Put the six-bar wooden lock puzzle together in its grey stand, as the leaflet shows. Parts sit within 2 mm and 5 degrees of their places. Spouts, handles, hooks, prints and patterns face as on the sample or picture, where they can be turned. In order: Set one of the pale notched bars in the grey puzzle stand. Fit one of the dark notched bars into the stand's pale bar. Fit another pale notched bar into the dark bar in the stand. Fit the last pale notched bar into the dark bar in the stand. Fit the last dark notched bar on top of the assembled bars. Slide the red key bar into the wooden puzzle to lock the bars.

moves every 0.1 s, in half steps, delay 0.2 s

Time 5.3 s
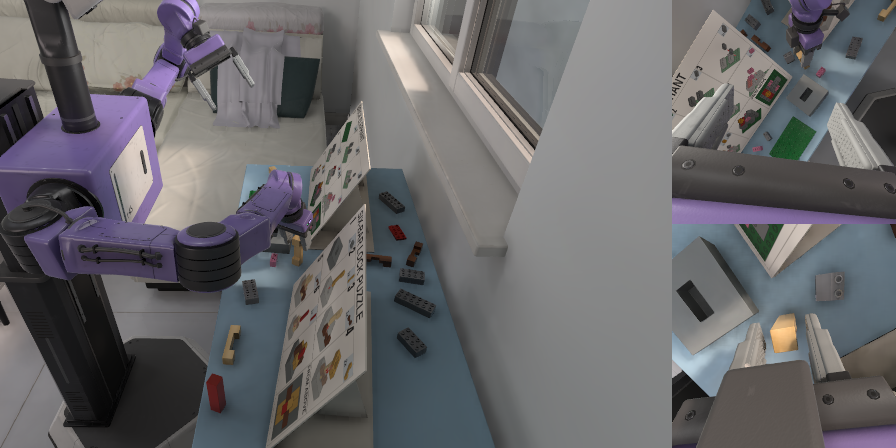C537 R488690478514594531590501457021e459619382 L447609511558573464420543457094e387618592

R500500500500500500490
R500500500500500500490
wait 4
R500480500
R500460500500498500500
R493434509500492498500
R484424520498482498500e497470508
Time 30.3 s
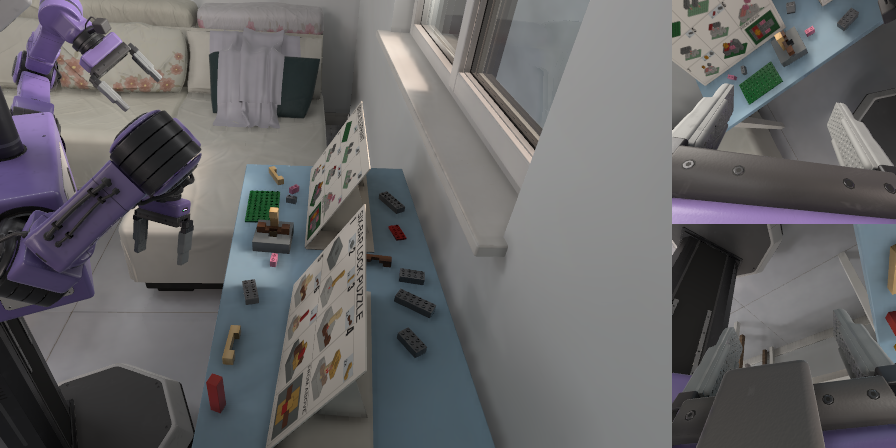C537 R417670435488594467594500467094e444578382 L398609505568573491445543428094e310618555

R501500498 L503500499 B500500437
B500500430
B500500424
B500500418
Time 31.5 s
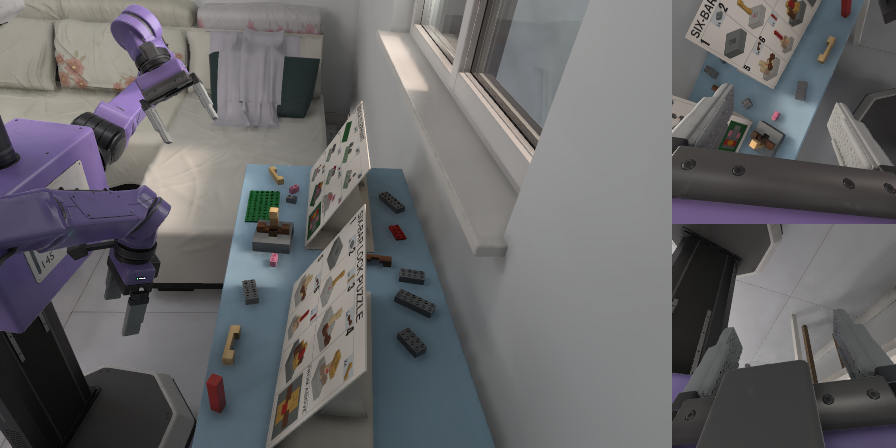C537 R409670392471594481556500417094e400578333 L436609459549573452413543476094e395618552

B500500436
B500500444
B500500453
B500500463
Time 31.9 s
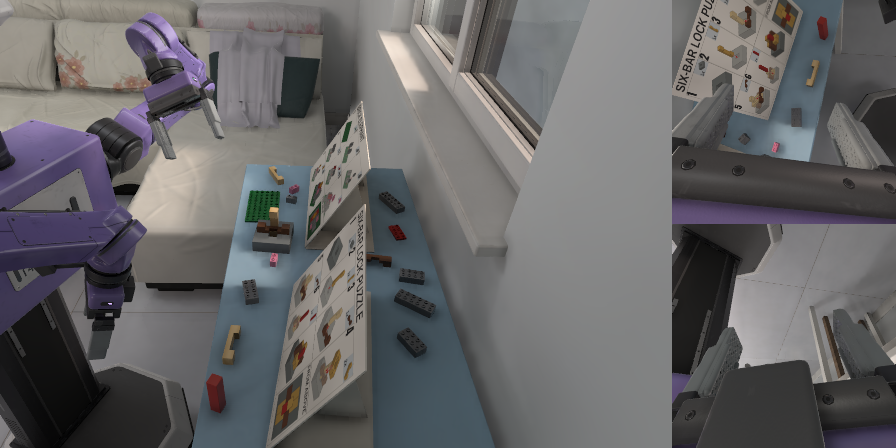C537 R402670381468594487539500408094e382578326 L441609443539573444410543492094e418618541

B500500474
R501500502 L499500503 B500500484
hold
hold
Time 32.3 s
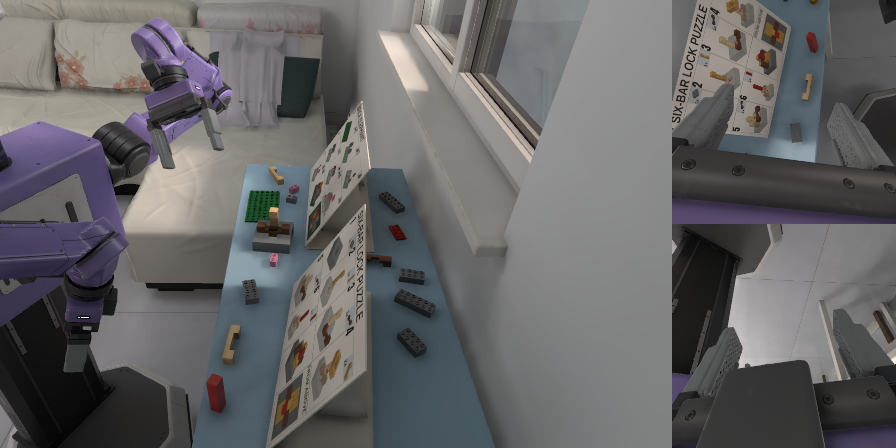C537 R398670377467594489532500405094e373578323 L442609435535573441410543500094e427618535

hold
hold
hold
L512516497504500505500
L526536496507500508500
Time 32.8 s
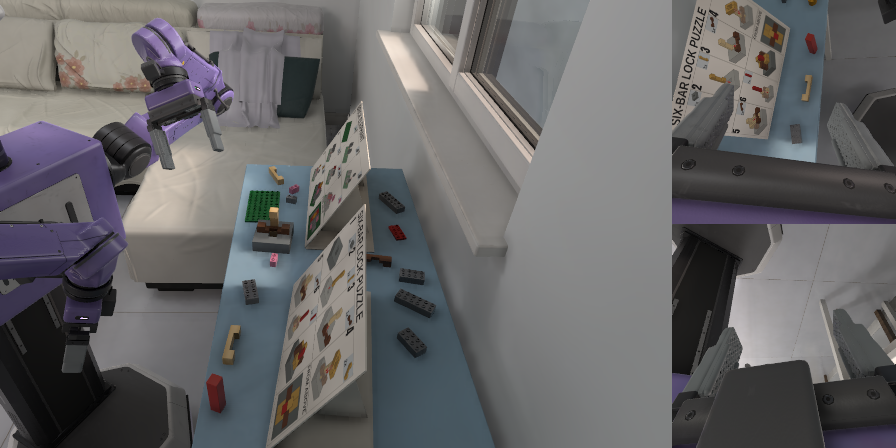C537 R398670377467594489532500405094e373578323 L442609435535573441410543500094e427618535

L546566493512498515500
L560586487513498516500
L562604482514498518500
L556612478514498518460
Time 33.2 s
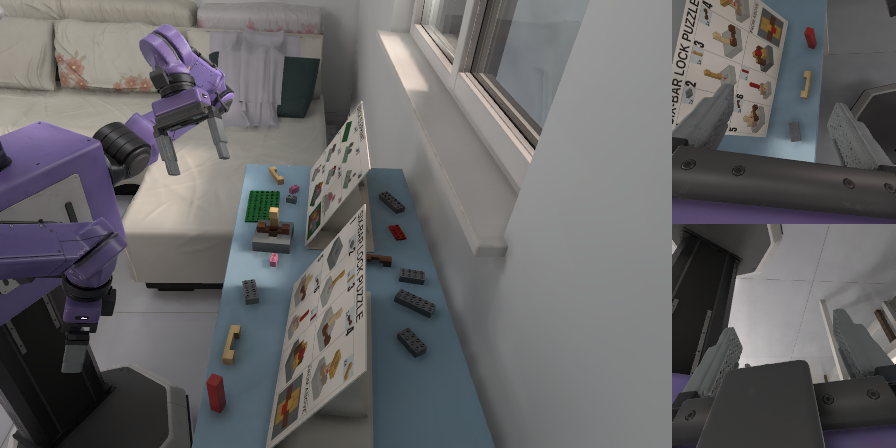C537 R398670377467594489532500405094e373578323 L446615434531577445407538501094e428619535

L545618472513498516460
L536620466513498516468
L528622461512498515500
L520622458512498515500
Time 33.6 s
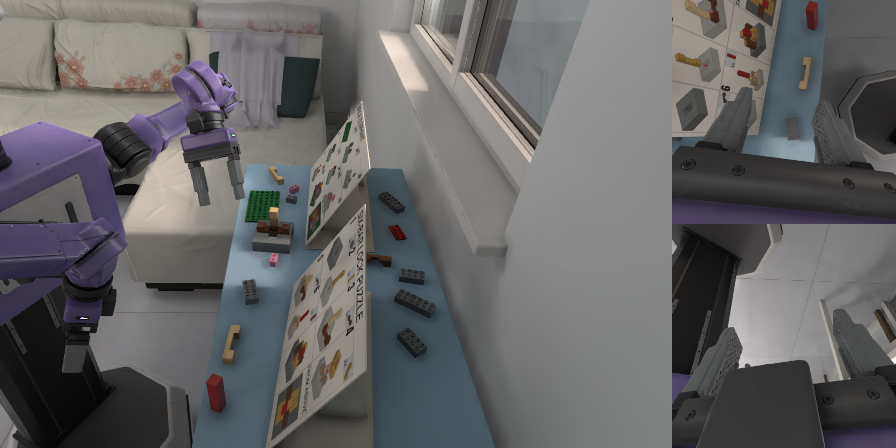C537 R398670377467594489532500405094e373578323 L456634431522584451404527503044e431620533

L512620454512498515500
L505620453511498517500e551480454
L500622455511498517500
L497626460513498516500
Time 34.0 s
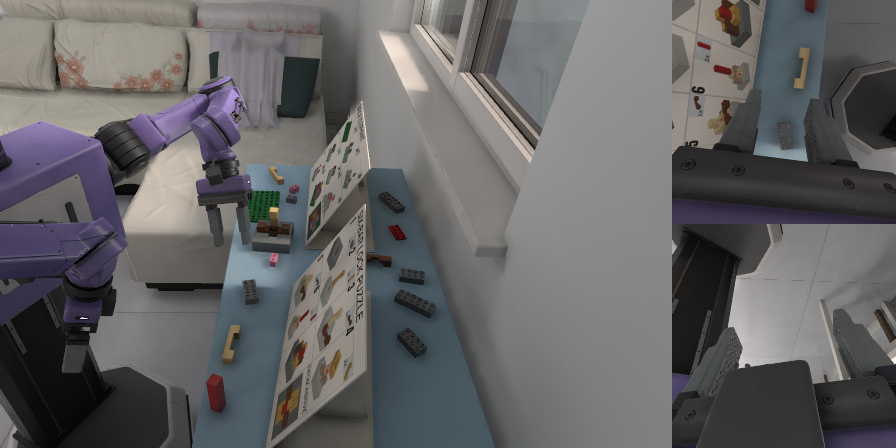C537 R398670377467594489532500405094e373578323 L459654424515589458402518504044e438616528

L495626465512498515500
L494626472512498515500
L494616479511498513500
L494602485511498511500
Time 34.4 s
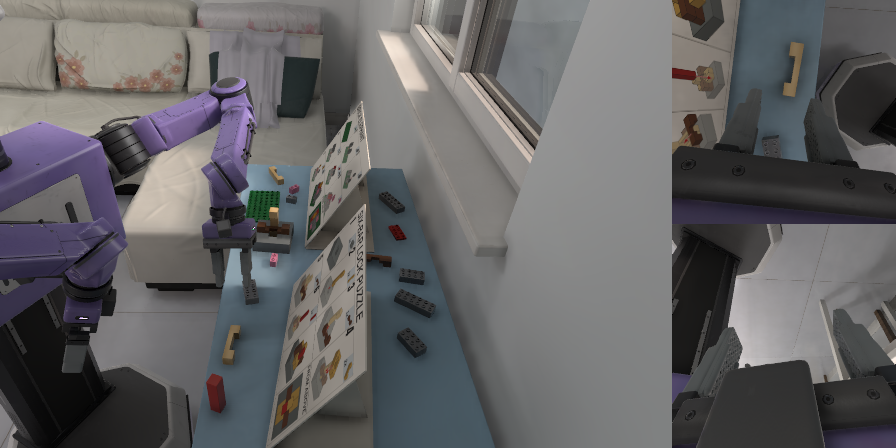C537 R398670377467594489532500405094e373578323 L459675417506593465400508504044e447614518

L496578491508498510500
L498554494505498507500
L499530498
L499512498
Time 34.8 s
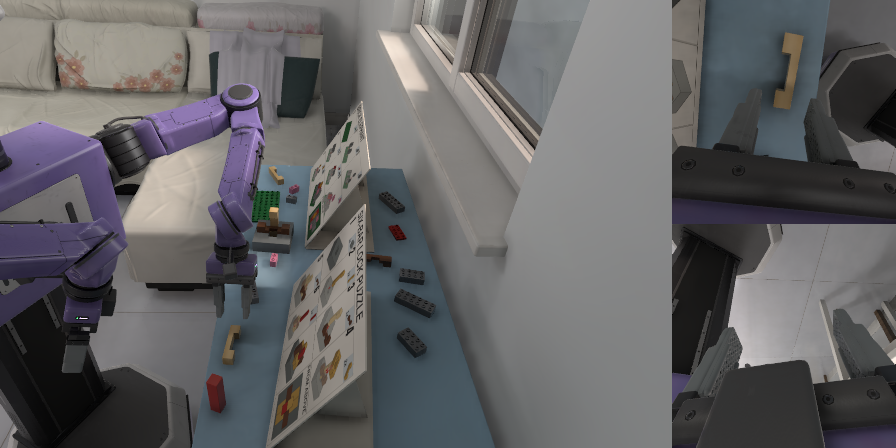C537 R398671377467594489532500405094e373578323 L458692414500596470400501503044e452616511

hold
hold
L500500500
hold
L500504500
